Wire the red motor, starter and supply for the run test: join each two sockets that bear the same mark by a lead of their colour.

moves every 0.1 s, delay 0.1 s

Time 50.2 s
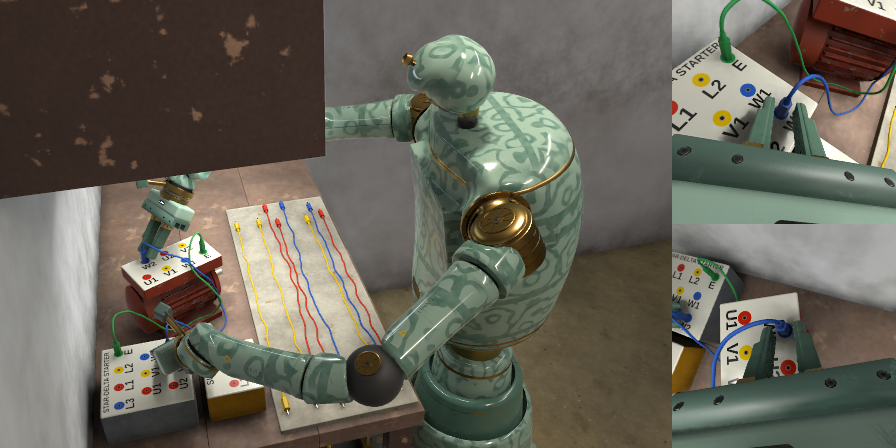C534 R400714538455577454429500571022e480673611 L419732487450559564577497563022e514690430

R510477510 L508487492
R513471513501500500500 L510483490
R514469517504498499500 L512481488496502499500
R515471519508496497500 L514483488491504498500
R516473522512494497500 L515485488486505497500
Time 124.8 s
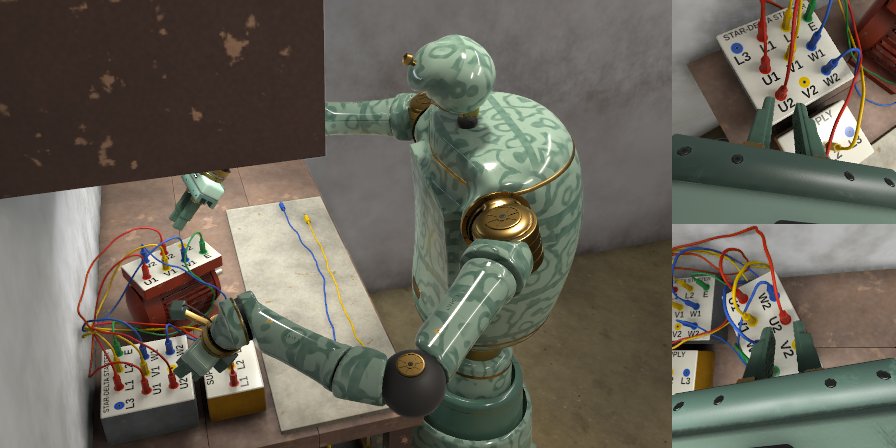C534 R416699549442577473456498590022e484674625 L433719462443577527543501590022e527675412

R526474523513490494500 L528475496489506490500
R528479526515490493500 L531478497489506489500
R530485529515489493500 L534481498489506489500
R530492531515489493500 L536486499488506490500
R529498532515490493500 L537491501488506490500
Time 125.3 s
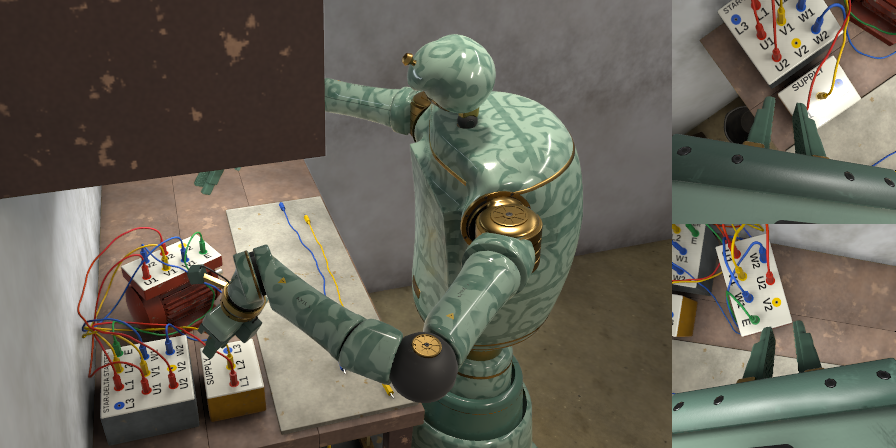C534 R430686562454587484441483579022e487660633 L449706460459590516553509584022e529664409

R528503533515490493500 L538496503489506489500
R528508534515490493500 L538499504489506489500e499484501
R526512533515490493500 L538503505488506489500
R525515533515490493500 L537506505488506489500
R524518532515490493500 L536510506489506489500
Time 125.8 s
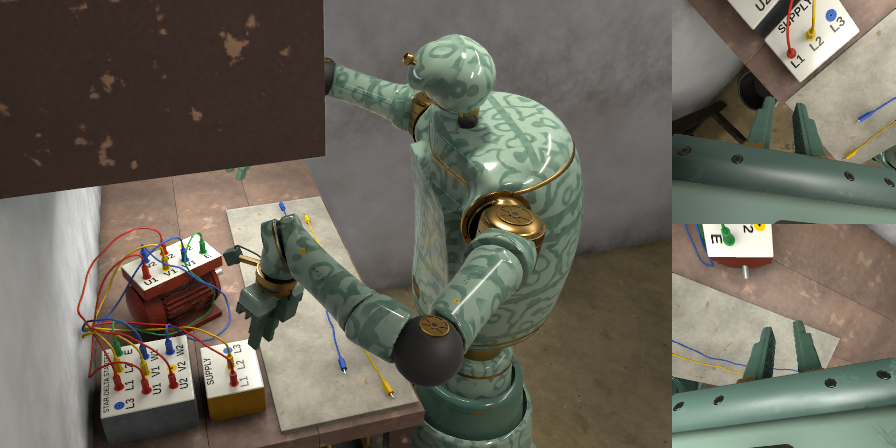C534 R445689580466594501425472560022e493655643 L469704462477597499564516575022e530656409

R523520531515490493500 L536512507489506489500
R523522531515490493500 L536514507488506489500
R522523530515490493500 L534515507488506489500
R521525529515490493500 L533516508489505489500
R520526528515490493500 L532517508489505489500
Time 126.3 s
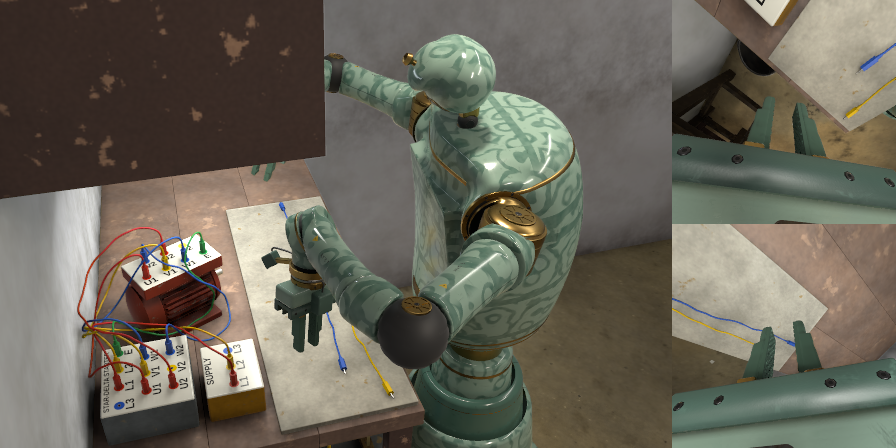C534 R458700597476594522412469535022e500657650 L488711466495598480575517564022e524652413

R519527527515491493500 L531519508489506489500
R519527526514491493500 L530520508489506490500
R518528525514490494500 L529520508489506490500
R518529524514490494500 L529520509489506490500
R518530523514490494500 L528522509489505490500
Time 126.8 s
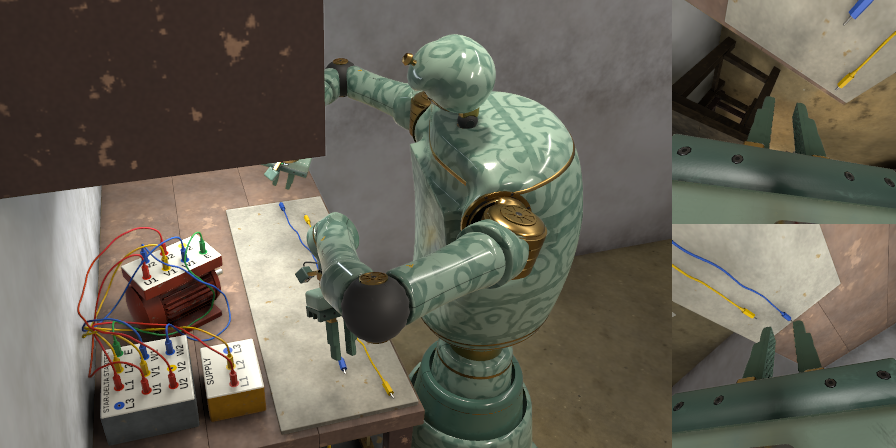C534 R468715611481588543404474510022e505662655 L505722470510591459584514552022e512651425

R518531522515490494500 L527523508489505490500
R517532520515491494500 L526523508489506490500e478522534
R516532518514491494500 L525523508490506490500e481525536
R515531514514490493500 L522523508490505490500e484524537
R513527510514490494500e489509489 L518520506490505491500
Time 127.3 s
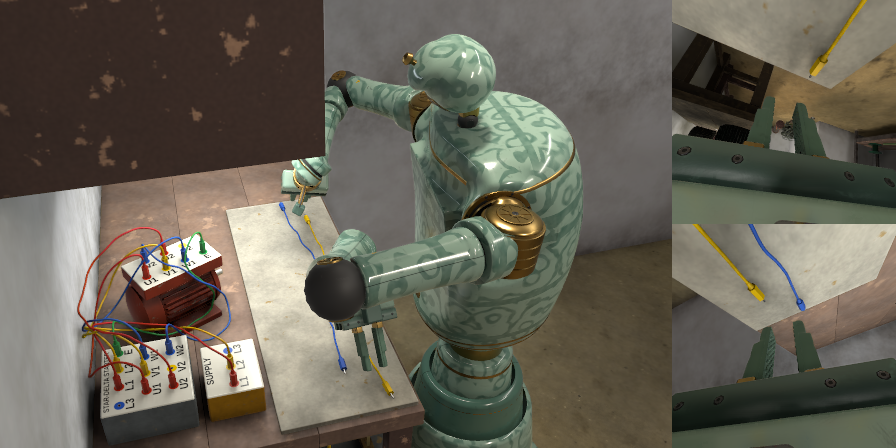C534 R478732623481576562402487486022e507671656 L519735475520577439592507539022e499660444

R509519506511492495500e486502487 L513514504492505492500
R506511502508494496500e487501488 L508509502494504494500
R503505500505497498500e492501493 L504504501496502496500
R501501500 L501501501499500499500
hold
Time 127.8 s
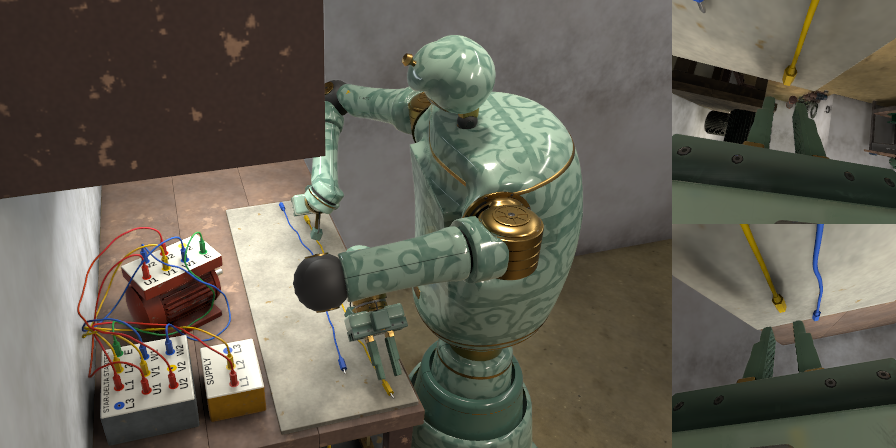C534 R482742626478565573404499471022e501673650 L526742477524564427595500532022e495668458

hold
R500506502 L499507501500498500500
R499513503500500499500 L498515503500497500500
R499515502 L498516502
R499513500 L499513501
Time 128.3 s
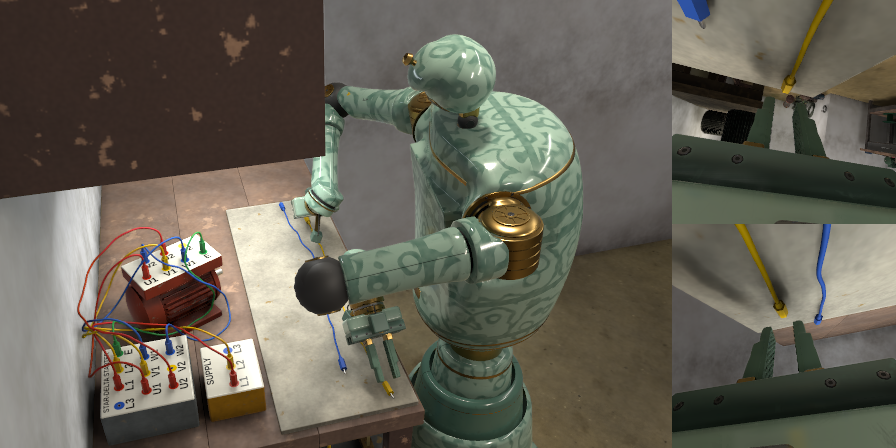C534 R482745627479565573404500472022e502676650 L525745478526564428594500534022e495671459

R500509500 L501510500
R501505500 L501506500
hold
R500501500
R500500500500500500478 L500500500500500500478
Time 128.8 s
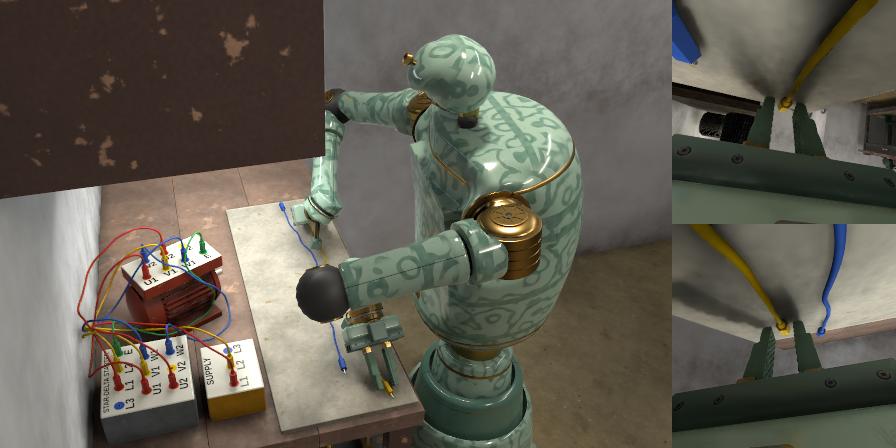C534 R482749627479565573404500472022e502679649 L525750478526564428594500535022e496674459

hold
hold
hold
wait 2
R500494493496502501500 L494494502504498503500
R500487484491504503500 L486487504507496506500
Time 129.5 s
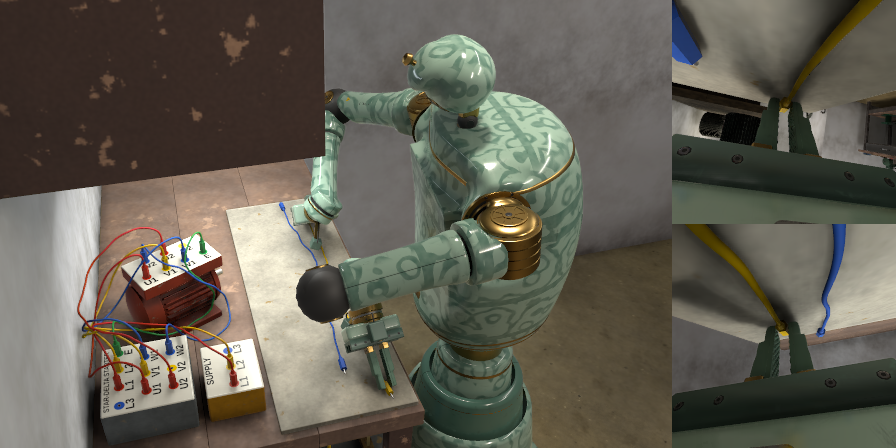C534 R482750627479565573404500472012e502679649 L525750478526564428594500535012e496674459

R498478475487507503500 L476479502509495508500e504478475
R496471469485508503500 L469471499511494510500e509474467
R493467466485508504500 L466467495511494511500
R492467467485508504500 L467468490511495511500
R490466468484509504500 L466468487511494511500
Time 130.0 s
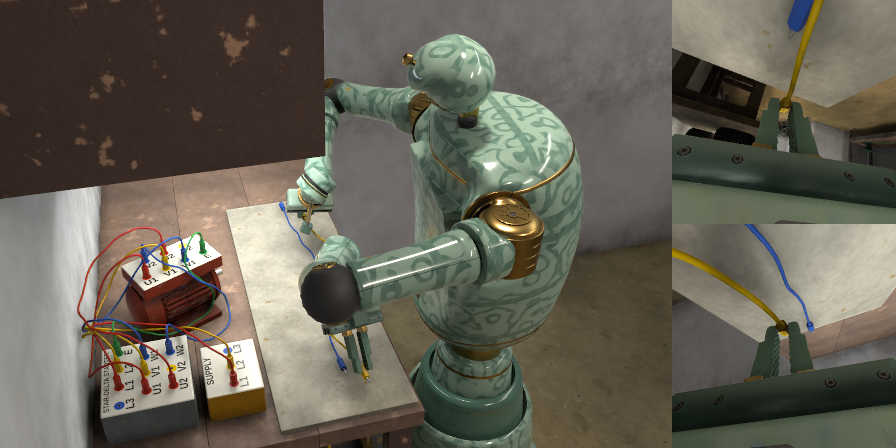C534 R480737613482579559402489485012e499670649 L511737478521580444589508544012e499662444

R489466469484509503500 L468468485511494510500
R488466469484508503500 L468469484511495510500
R486466469484508504500 L467469482511494511500e529494464
R485466470485508504500 L467469481511494511500e529497468
R483465471484508504500 L468470481511494511500
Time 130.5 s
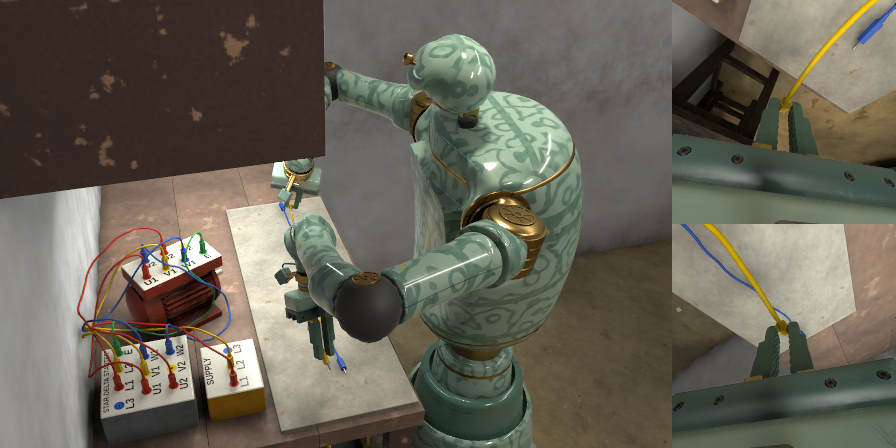C534 R473719596484592535402480506012e497660647 L493720470509593465581514556012e513652423

R483466472484508504500 L467471481511494511500
R482467472484508504500 L466471481511494511500
R480467472484508504500e495495493 L465472481511494511500
R479467472484508505500 L465473482512494512500
R478469473485508504500 L464474483511494512500
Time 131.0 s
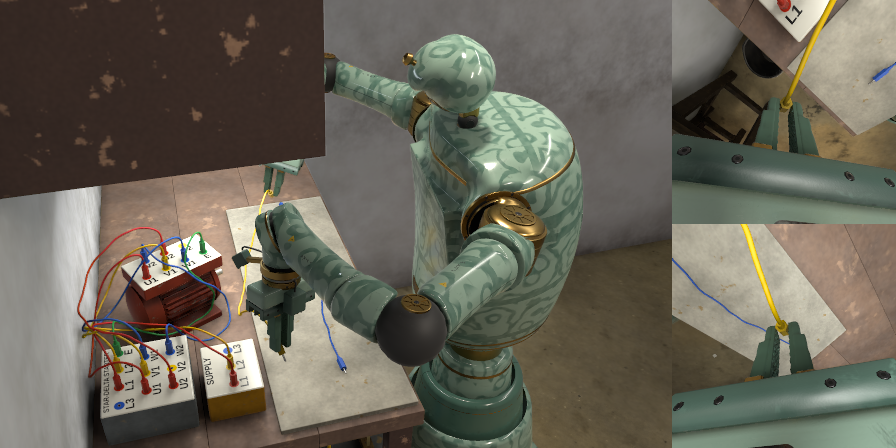C534 R463700580480598510406478527012e494654644 L474703459492599486571515569012e525652412

R477469473485508504500 L462475485511495511500
R474469473484509504500 L459477487512495511500
R473471474484509505500 L458480489511494511500
R471474475484508505500 L455485494511494511500
R468477475484508504500 L453490501511494512500
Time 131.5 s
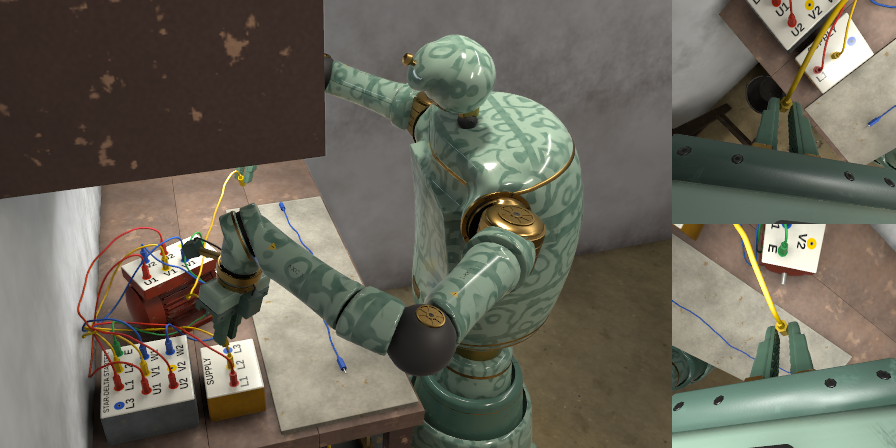C534 R449683565472595485414482548012e490651638 L452690450473596506560512579012e527653411

R464482476484508504500 L454500510511494512500
R461487477484508505500 L456509518512494512500
R459499480484509505500 L463520525512494511500
R459511485485509505500 L471528531511494511500
R465526492487507504500 L480534533510495510500
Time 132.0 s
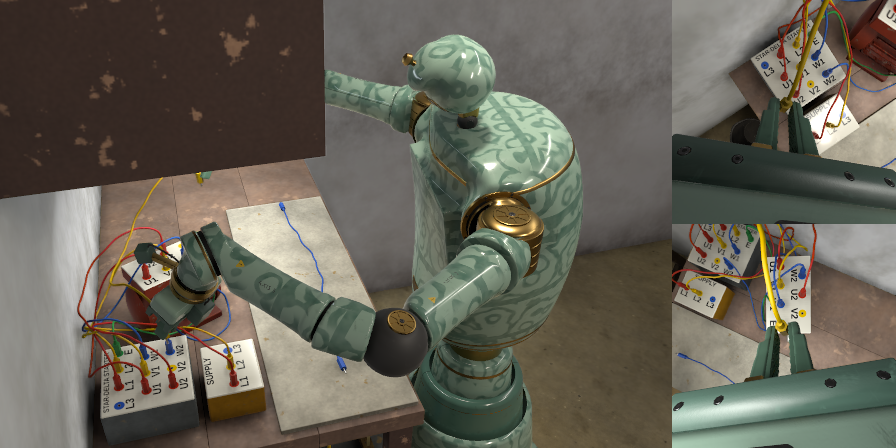C534 R429675552462585463424494565012e485655629 L428692456453585521549505587012e519661417

R473537498490505504500 L487537533508496508500
R483544503494504503500 L493540531505498504500
R492547506 L498542528
R499544507 L502540522
R503538506 L505535516e499514506
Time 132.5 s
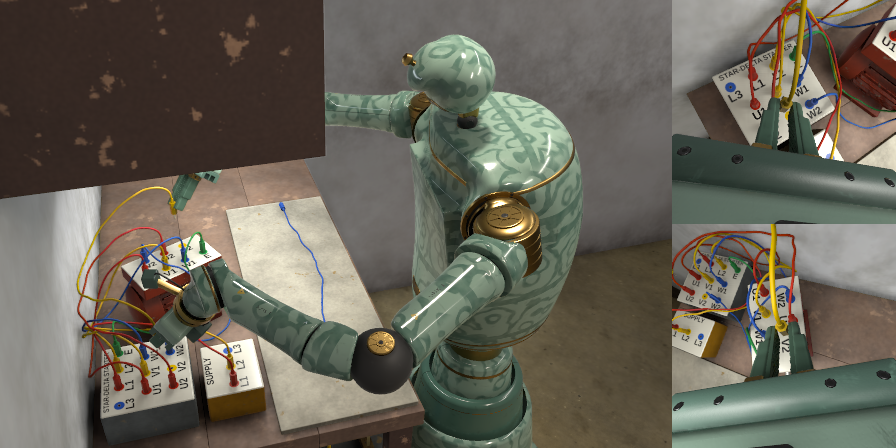C534 R415695550454576454430501572012e486671629 L420713471442577527543500590012e516675422

R505527504 L506526510e500509503
R505516502 L505516505
R503508501 L503508502
L501502500
hold
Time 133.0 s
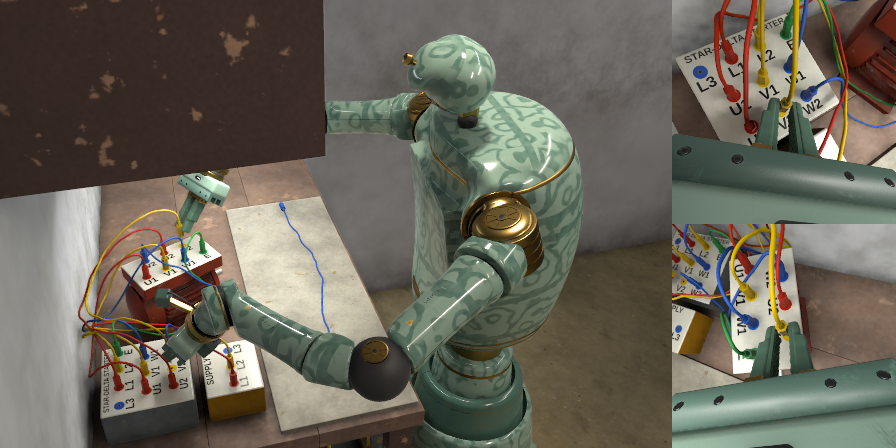C534 R417708552454576454430501571012e488678632 L422725476442577528543500590012e516680423

hold
hold
R501500500
R501503501 L501502501500500501500
R501506501500500501500 L501506501
R501507501 L501507500
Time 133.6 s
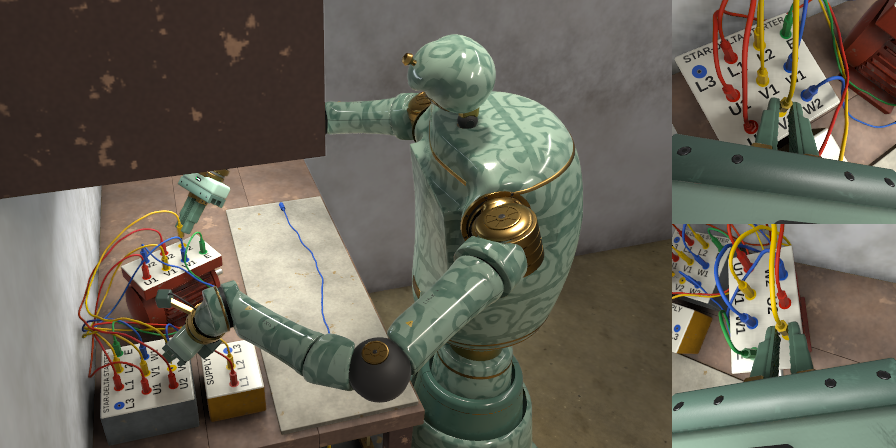C534 R417709552454576454430500571012e489678632 L422726476442576527543500590012e516680423

R501507501 L500507500
R500508500 L500507500
R500508500 L501507500
R501506501500500500500 L501505500
R501502501
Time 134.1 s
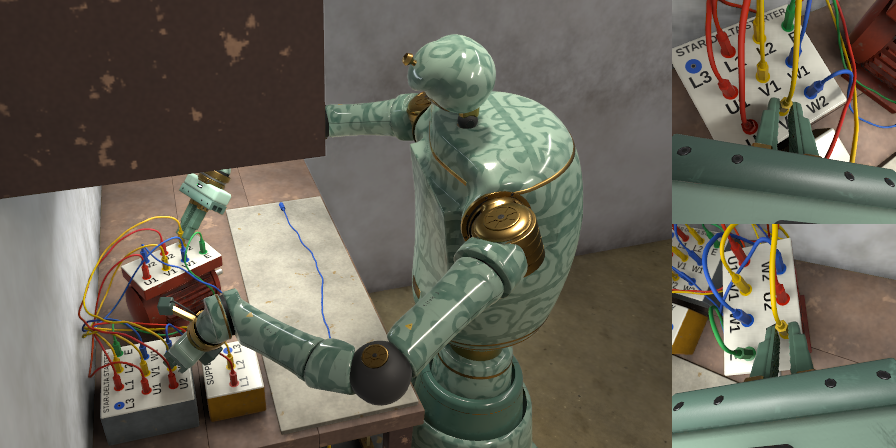C534 R417713552453575454430500571012e489681632 L422730476441576528543500590012e516682424

hold
hold
R501505500501500499500 L501505500499500499500
R501510500502500498500 L501509500499500498500
R501512500 L500512500499500498500
R501513500502500498500 L500513500499500497500
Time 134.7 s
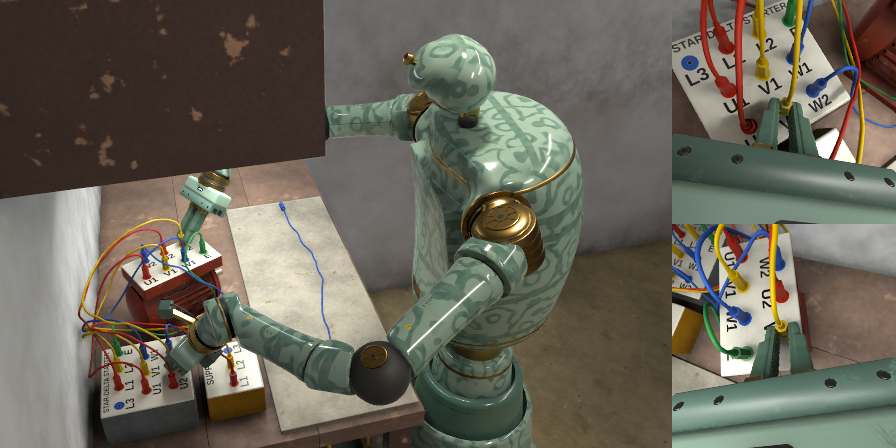C534 R417715552453576454430500571012e489682632 L422732476442577527543501590012e516683424

L500513500
R501513500
hold
hold
R501505501501499498500 L501506500499500498500
R501499501500499499500 L501499500500500500500
